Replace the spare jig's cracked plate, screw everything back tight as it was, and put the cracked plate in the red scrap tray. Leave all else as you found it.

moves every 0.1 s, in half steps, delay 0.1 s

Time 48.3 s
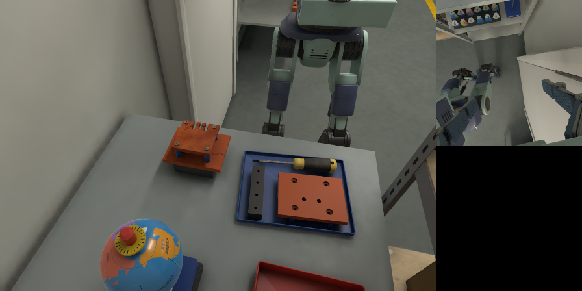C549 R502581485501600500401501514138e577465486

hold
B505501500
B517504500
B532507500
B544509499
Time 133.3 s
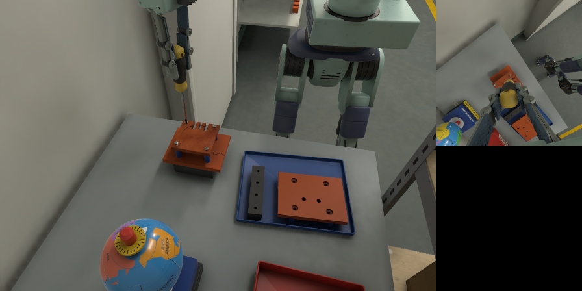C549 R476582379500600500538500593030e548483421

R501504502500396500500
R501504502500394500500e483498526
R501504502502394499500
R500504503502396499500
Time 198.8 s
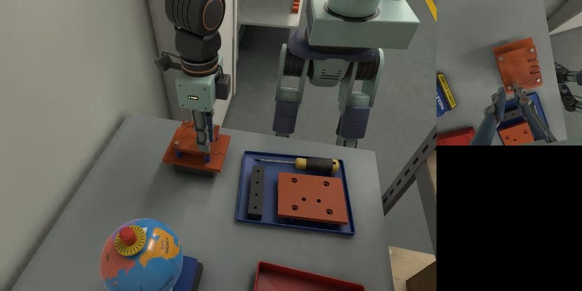C549 R489616357500600500524500597020e536497413

R498508501
R500516503
R500518503e488508504
R500514500e490506503
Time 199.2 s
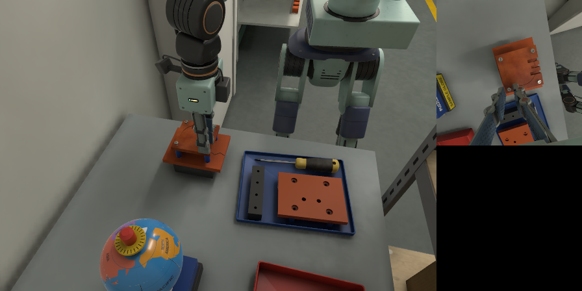C549 R489618358500600500524500597020e535498413

R500508500e496504501
R500504500e500502500
hold
hold
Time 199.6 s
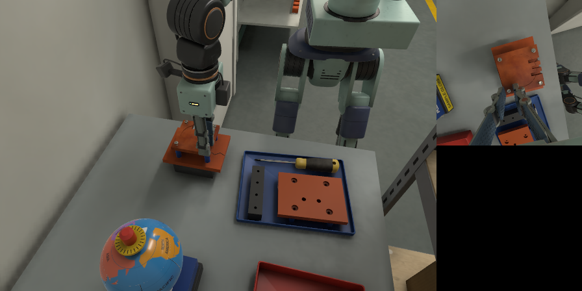C549 R489620358500600500524500597020e535499413

R499500498500500500480
hold
hold
hold
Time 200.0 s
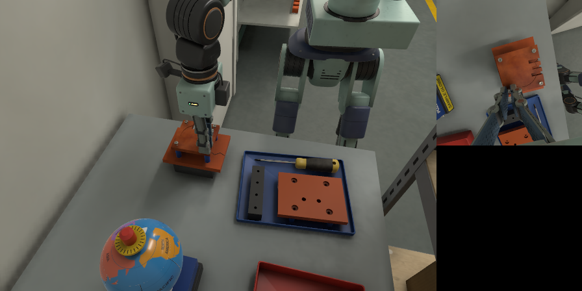C549 R488620357500600500524500597008e534499413

hold
hold
R500498500
R501486502
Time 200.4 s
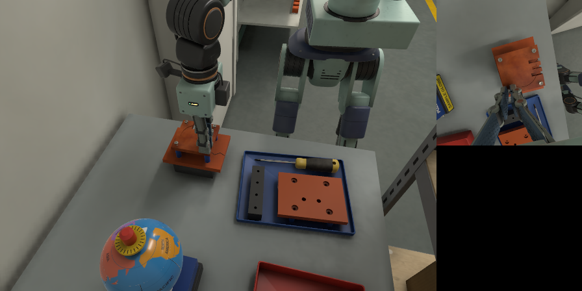C549 R488620357500600500524500597007e535499413

R501470502
R500458500
R500450500
R500448500
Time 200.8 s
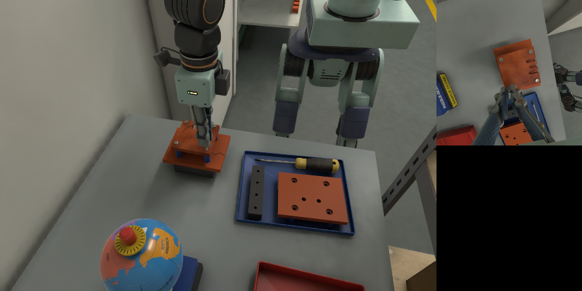C549 R489611358500600500524500597007e537495415

R504452499
R519468498
R536484494
R567506491
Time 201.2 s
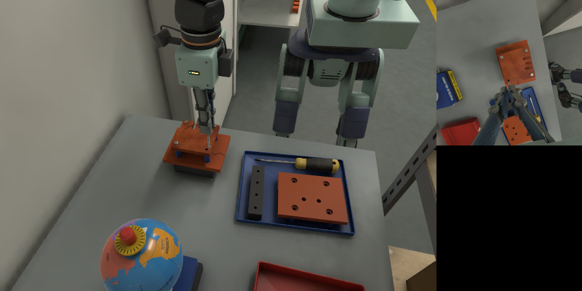C549 R493604357500600500524500597007e541490416

R590526488
R597542487
R591550486499500498500
R568552489e508504484
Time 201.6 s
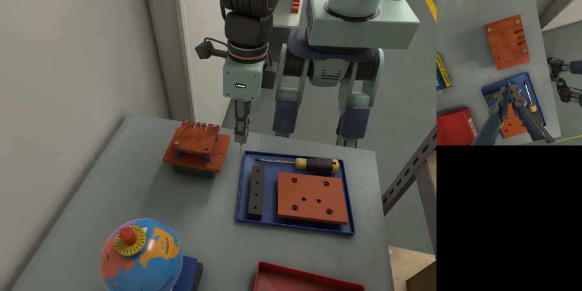C549 R513612354499600500524500597007e549487413

R546548494
R523534497
R507518499
hold
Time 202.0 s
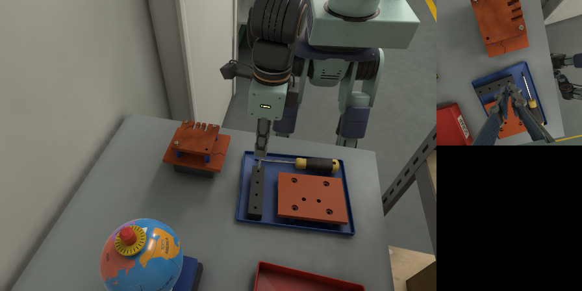C549 R519619353500600500524500597007e549489410

R498502501
hold
hold
R499504498
R498508497
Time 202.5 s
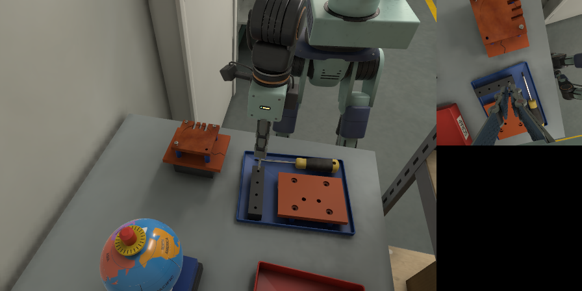C549 R519620354500600500524500597007e548489410

R499512498
R500510500
R500508500
R500506500
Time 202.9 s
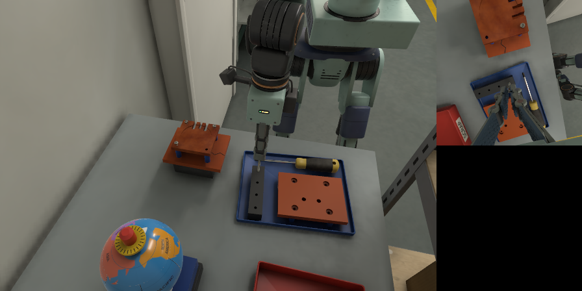C549 R519622353500600500524500597007e548490409

hold
hold
hold
R500506500
R500514500
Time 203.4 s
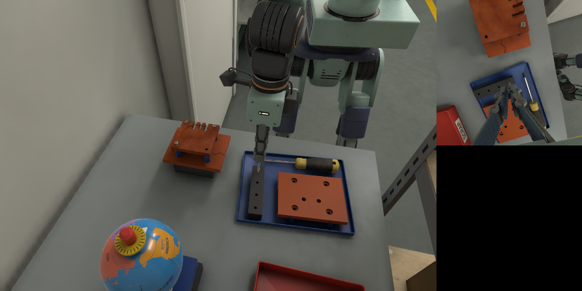C549 R519622353500600500524500597007e548491409

R499518498
R500520500
R500516500
R502510499
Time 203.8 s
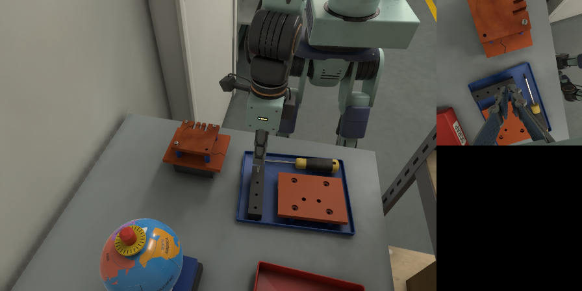C549 R519627353500600500524500597007e546493407

R502506499
R500504500500500500510
hold
hold
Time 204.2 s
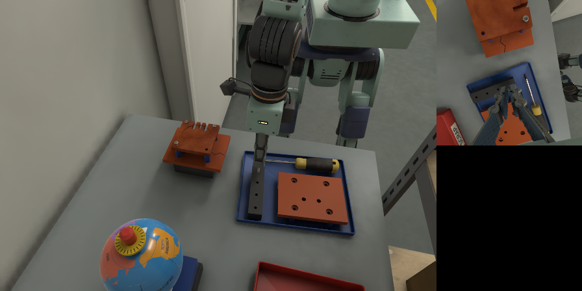C549 R519628353500600500524500597010e546493407

hold
R501500502
R500492500
R497480500
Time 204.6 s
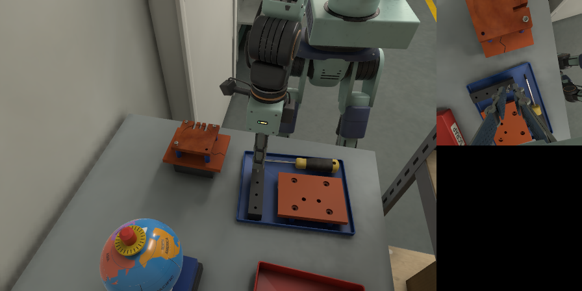C549 R519627353500600500524500597017e547493407

R484468502
R467458506500500500503
R443456512
R420456515
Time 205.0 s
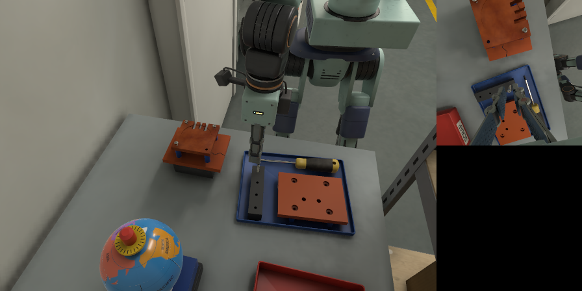C549 R513620354500600500524500597020e546490411

R410464518
R405472519e461518521
R402480518e457524516
R404486520e457528511
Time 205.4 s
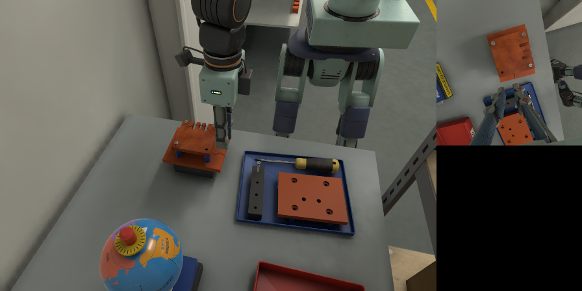C549 R493612358500600500524500597020e537494415

R411494517e459532507
R422504514e464536503
R442516510e472534500
R465524507e480526498
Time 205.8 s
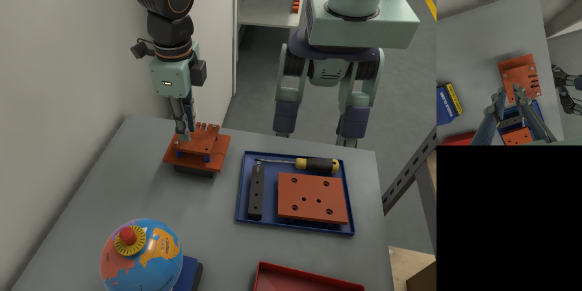C549 R475612361501600500524500597020e529502416

R482522504e489516496
R496514501e496506498
hold
R500502500
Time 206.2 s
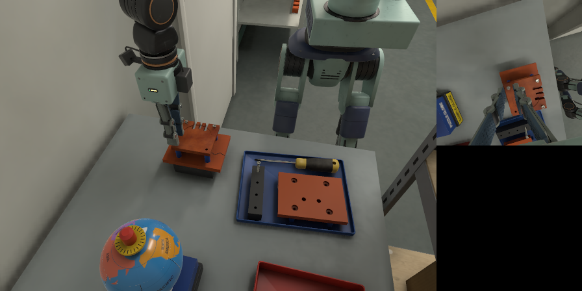C549 R472616362501600500524500597020e527504416

hold
R500500500
R500500500
R499508498
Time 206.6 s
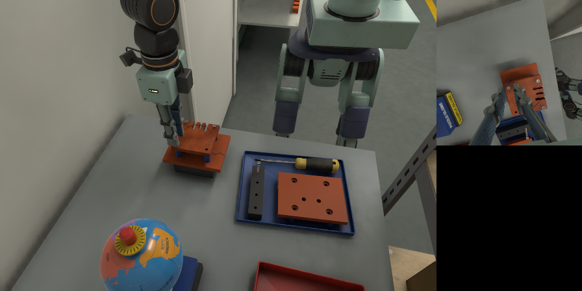C549 R472616362500600500524500597020e527504416

R496516498
R497518500
R500514500
R500508500
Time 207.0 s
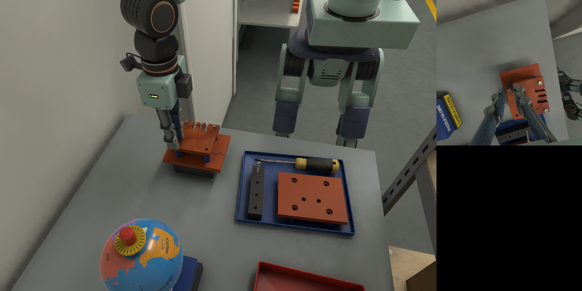C549 R471619362500600500524500597020e526506415

hold
hold
R500500500500500500479
hold
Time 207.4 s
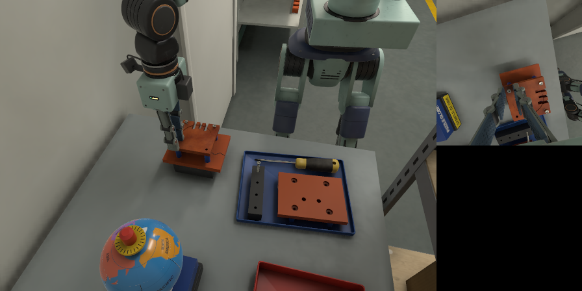C549 R471620362500600500524500597019e526506415

hold
hold
hold
hold
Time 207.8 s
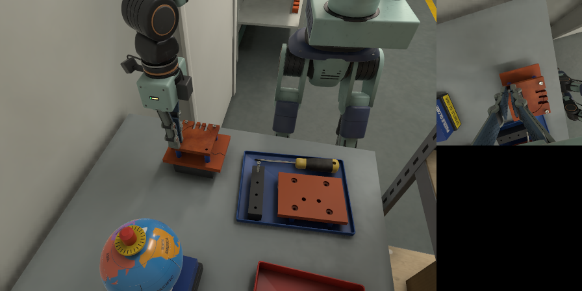C549 R471620362500600500524500597008e526506415

R500498500
R500486500
R500472500
R500460500
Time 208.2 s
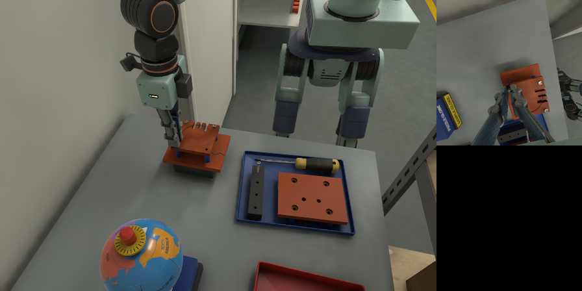C549 R471617362500600500524500597007e527505415

R500452500
R500448500
R504450499
R515454496
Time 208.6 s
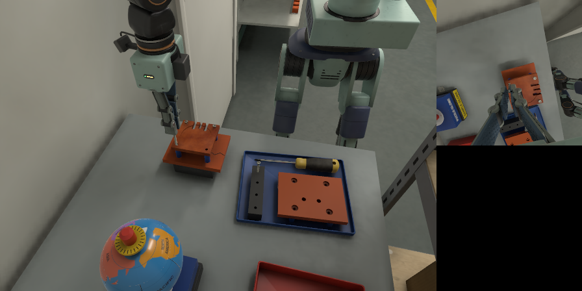C549 R471606362500600499524500597007e530500417

R531464488
R559476478
R585492469
R595508466e539470492
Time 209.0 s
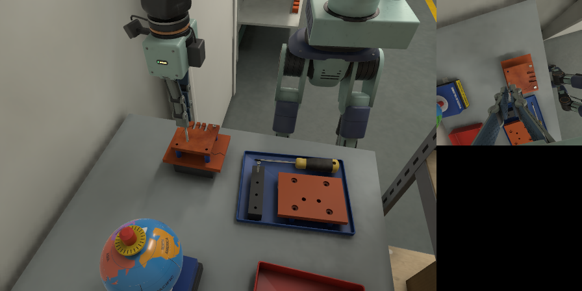C549 R483600357500600500524500597007e537493416

R598520463e535478490
R597528464e533486484
R595536466
R588544469
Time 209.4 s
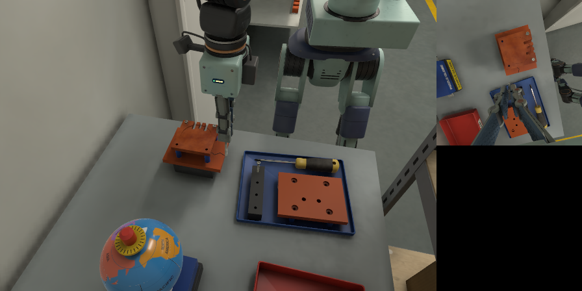C549 R505606350500600500524500597007e545490413

R579552471
R557554478
R533548487
R512530496
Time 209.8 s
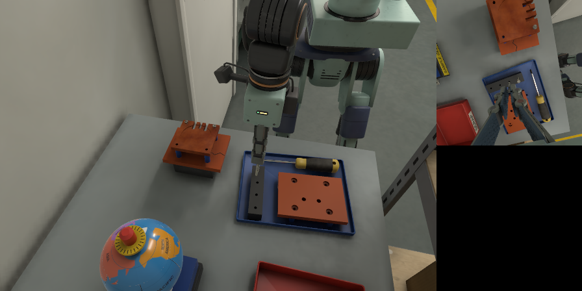C549 R518617345500600500524500597007e548492406

R503518500
hold
hold
hold
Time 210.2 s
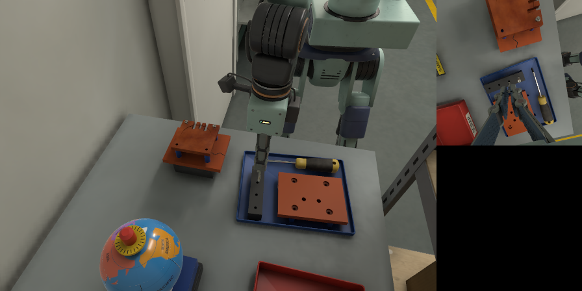C549 R518619345500600500524500597007e548493406

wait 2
R498506501
R496510501
R497510500
R498508501
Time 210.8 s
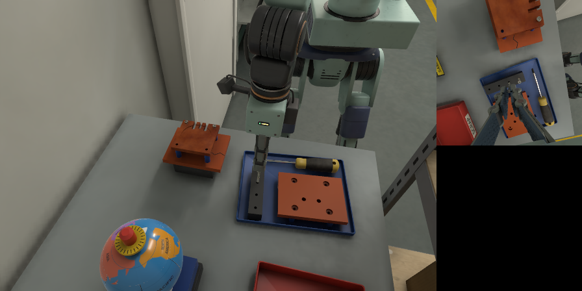C549 R517621345500600500524500597007e547494405

R500508500
R500506500
hold
hold
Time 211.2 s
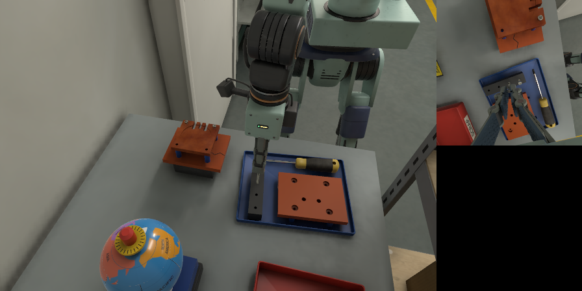C549 R517622345500600500524500597007e547495405

R500508500
R500514500
R500518500
R502520499
R502516499
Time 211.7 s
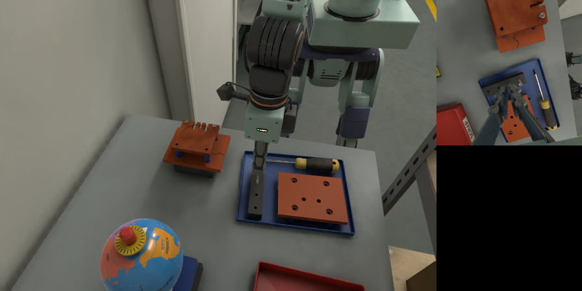C549 R517625345500600500524500597007e546496403

R500510500
R500506500
R500504500500500500510
hold
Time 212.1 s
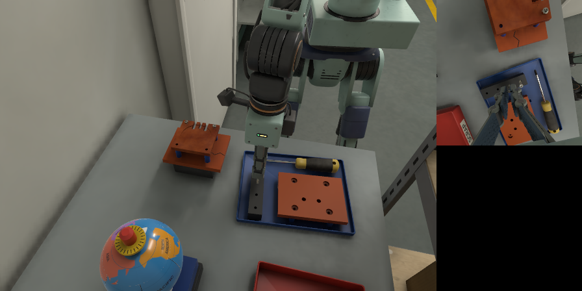C549 R517628345500600500524500597008e546497402

hold
hold
R500498500
R500490500
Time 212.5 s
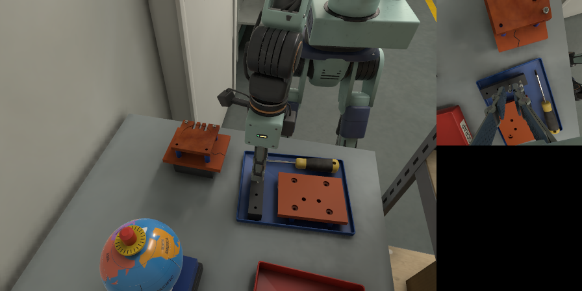C549 R517628345500600500524500597018e546497402

R497480502
R488468514500500500503
R478460527e494474535
R462456548
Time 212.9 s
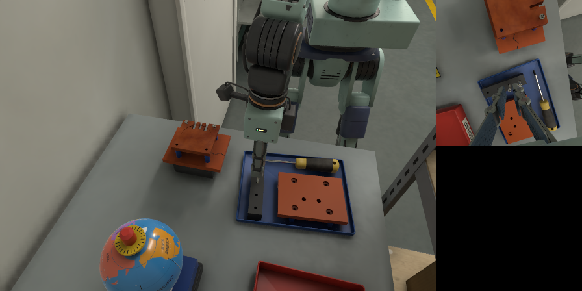C549 R516622347500600500524500597021e546493407

R447458565
R438464577
R438474577
R441484574
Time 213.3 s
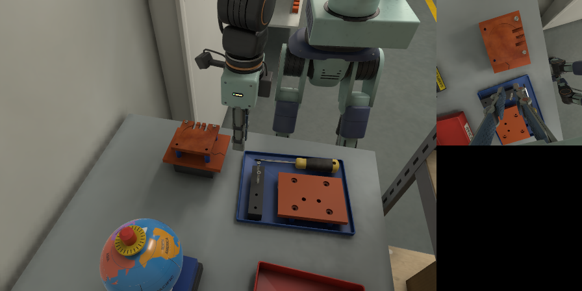C549 R504614362500600500524500597021e543487418

R450494562
R460508547
R474518531
R490518513
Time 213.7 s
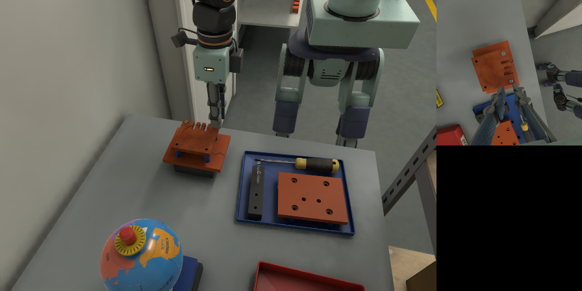C549 R494614374501600499524500597021e540487423

R498512504
R500508500
hold
hold
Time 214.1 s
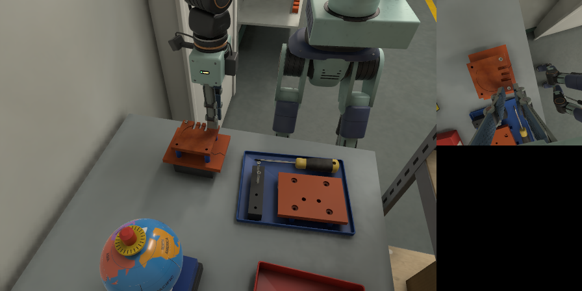C549 R493616375500600500524500597021e539488423

hold
hold
hold
hold
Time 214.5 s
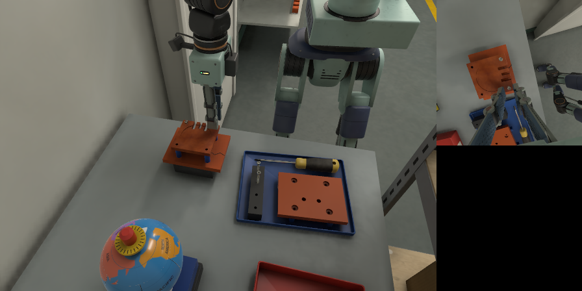C549 R493616375500600500524500597021e539488423

R500508500
R497514500
R498516501
R500512500
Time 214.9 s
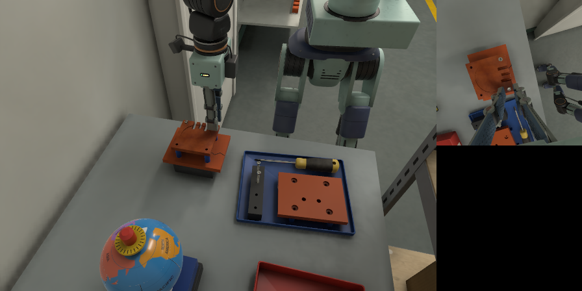C549 R493618375500600500524500597021e538489422

R500508500
R500504500
R500502500
hold
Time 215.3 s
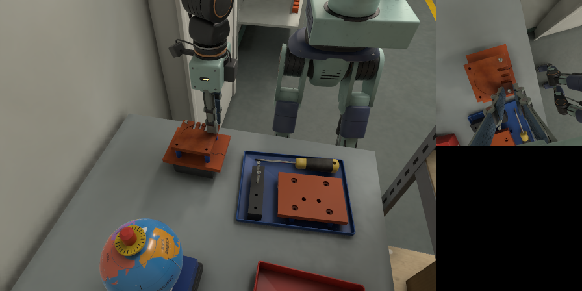C549 R493619375500600500524500597021e538490422

R500500500500500500479
hold
hold
hold
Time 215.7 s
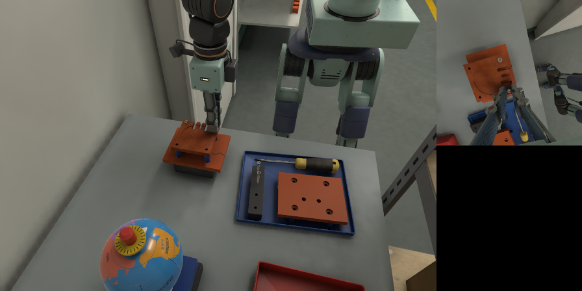C549 R493620375500600500524500597008e538490422

hold
hold
R500498500
R500486500
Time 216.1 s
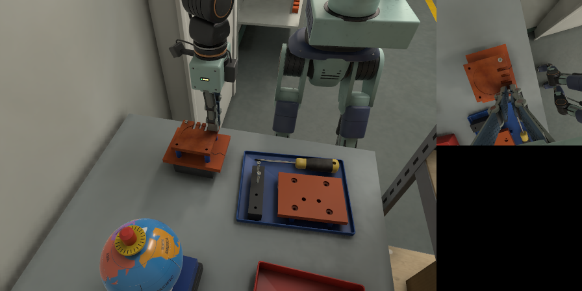C549 R493620375500600500524500597007e538490422

R500472500
R500460500e512484518
R500452500e513480520
R500448500
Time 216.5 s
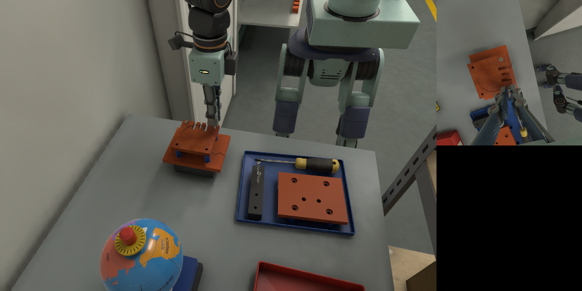C549 R493613375500600500524500597007e540486425

R502448499
R507454489
R516458475
R532472450
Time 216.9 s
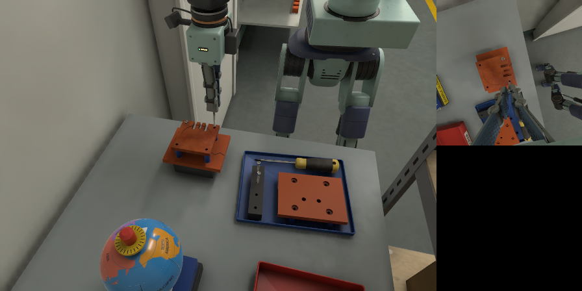C549 R494602373500600500524500597007e545482426

R545488428
R551504416
R550516415
R551528416
